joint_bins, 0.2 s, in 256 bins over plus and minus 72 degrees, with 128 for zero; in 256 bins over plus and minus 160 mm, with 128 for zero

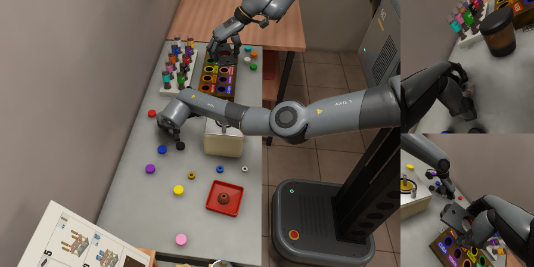R joints 53 82 -65 131 50 -53 56, 540 -172 1016, 1 0 -100, 94 33 1, 52, tips 17 9 123, 26 78 125, 6 77 125, -14 43 57. L joints 58 11 -52 37 73 -43 -31, 707 20 799, -1 0 -100, -61 79 1, 29, tips 17 -15 108, 27 -77 109, 6 -44 75, -13 -40 67. Torso joints 702. Base. Camera 472 717 1642, 12 -64 -76, -99 -16 -2

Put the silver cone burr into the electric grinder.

128 128 128 128 128 128 128 99 128 128 128 128 128 128 128 128 128 128 128 128 128 128 128 129 128 128 128 58 128 125 128 127 131 128 128 128 128 128 128 128 128 128 128 128
